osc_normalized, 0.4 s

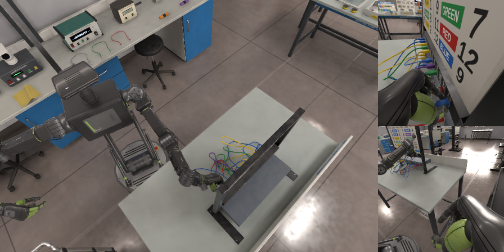R 333 -418 290, -34 54 -77, 85 53 0, 14, tips 15 26 124, 15 68 126, 7 43 74, -10 41 65, -22 39 60. L 681 402 204, 63 17 -76, 27 -96 0, 2, tips 13 -36 124, 15 -61 126, 7 -45 63, -11 -43 56, -22 -42 51. Base. Camera 856 199 1322, -47 18 -87, 45 89 -6

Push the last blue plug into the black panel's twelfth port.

[0.000, 0.000, 0.000, 0.000, 0.000, 0.000, 0.71, 0.000, 0.000, 0.000, 0.000, 0.000, 0.000, 0.000, 0.000, 0.000, 0.000, 0.000, 0.000, 0.000, 0.000, 0.000, 0.000, 0.000, 0.000, 0.000, 0.000, 0.000, 0.83, -0.002, 0.028, 0.001, -0.007, -0.029, 0.000, 0.000, 0.000, 0.000, 0.000, 0.000, 0.000, 0.000, 0.000, 0.000, 0.000, 0.000, 0.000]
